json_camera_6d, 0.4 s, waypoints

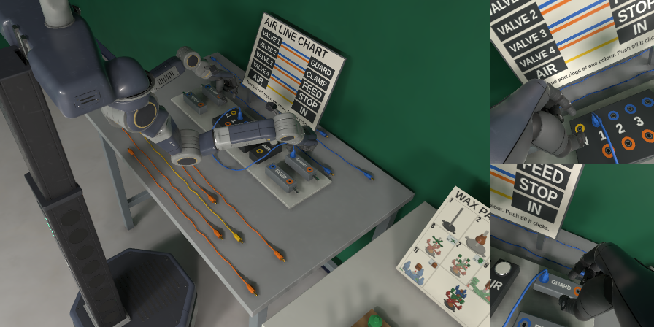R 170 -55 1475, -15 51 85, 83 -40 38, 16, tips 15 25 124, 15 69 126, 6 43 74, -10 41 66, -21 39 59. L -59 -251 1675, 21 80 57, -75 50 -44, 16, tips 15 -25 124, 15 -69 125, 7 -43 74, -10 -40 66, -22 -39 60. Base. Camera 1980, 1 -72 -70
{"right": {"position": [0.170, -0.055, 1.475], "rotation": [-0.533, -0.765, 0.361, 0.832, -0.399, 0.385], "gripper": 0.016, "thumb": [0.015, 0.025, 0.124], "index": [0.015, 0.069, 0.126], "middle": [0.006, 0.043, 0.074], "ring": [-0.010, 0.041, 0.066], "little": [-0.021, 0.039, 0.059]}, "left": {"position": [-0.059, -0.251, 1.675], "rotation": [0.631, 0.333, -0.700, -0.748, 0.501, -0.435], "gripper": 0.016, "thumb": [0.015, -0.025, 0.124], "index": [0.015, -0.069, 0.125], "middle": [0.007, -0.043, 0.074], "ring": [-0.010, -0.040, 0.066], "little": [-0.022, -0.039, 0.060]}, "base": [0.000, 0.000, 0.000]}

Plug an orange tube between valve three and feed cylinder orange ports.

{"right": {"position": [0.141, 0.037, 1.375], "rotation": [-0.565, -0.456, 0.688, 0.819, -0.410, 0.401], "gripper": 0.016, "thumb": [0.015, 0.025, 0.124], "index": [0.015, 0.069, 0.126], "middle": [0.006, 0.043, 0.074], "ring": [-0.010, 0.041, 0.066], "little": [-0.021, 0.039, 0.059]}, "left": {"position": [-0.167, -0.242, 1.653], "rotation": [0.631, 0.656, -0.415, -0.771, 0.471, -0.428], "gripper": 0.016, "thumb": [0.015, -0.026, 0.124], "index": [0.015, -0.068, 0.125], "middle": [0.007, -0.043, 0.074], "ring": [-0.010, -0.040, 0.066], "little": [-0.021, -0.039, 0.060]}, "base": [0.000, 0.000, 0.000]}
